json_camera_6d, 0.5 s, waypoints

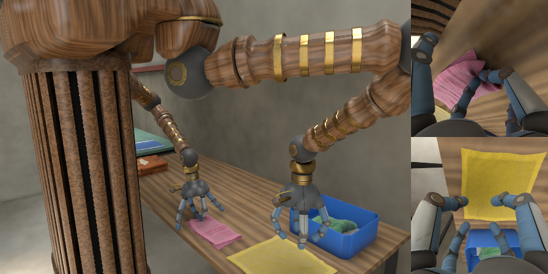R 295 309 862, 3 97 22, 19 -22 96, 74, tips 0 -46 179, 46 0 179, 0 48 179, -46 0 179. L -25 369 1244, 17 98 3, -56 8 83, 1, tips 0 12 175, 115 0 177, 0 -9 174, -129 0 171. Base. Camera 649, -4 -98 -22
{"right": {"position": [0.295, 0.309, 0.862], "rotation": [-0.982, -0.009, 0.189, 0.187, -0.223, 0.957], "gripper": 0.074, "thumb": [0.000, -0.046, 0.179], "index": [0.046, 0.000, 0.179], "middle": [0.000, 0.048, 0.179], "ring": [-0.046, 0.000, 0.179]}, "left": {"position": [-0.025, 0.369, 1.244], "rotation": [-0.812, 0.158, -0.562, -0.558, 0.075, 0.827], "gripper": 0.001, "thumb": [0.000, 0.012, 0.175], "index": [0.115, 0.000, 0.177], "middle": [0.000, -0.009, 0.174], "ring": [-0.129, 0.000, 0.171]}, "base": [0.000, 0.000, 0.000]}

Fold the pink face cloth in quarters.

{"right": {"position": [0.295, 0.310, 0.861], "rotation": [-0.982, -0.008, 0.188, 0.185, -0.223, 0.957], "gripper": 0.068, "thumb": [0.000, -0.045, 0.179], "index": [0.045, 0.000, 0.179], "middle": [0.000, 0.045, 0.179], "ring": [-0.045, 0.000, 0.179]}, "left": {"position": [-0.026, 0.371, 1.244], "rotation": [-0.812, 0.157, -0.562, -0.558, 0.075, 0.827], "gripper": 0.000, "thumb": [0.000, -0.001, 0.167], "index": [0.115, 0.000, 0.177], "middle": [0.000, 0.009, 0.162], "ring": [-0.129, 0.000, 0.170]}, "base": [0.000, 0.000, 0.000]}
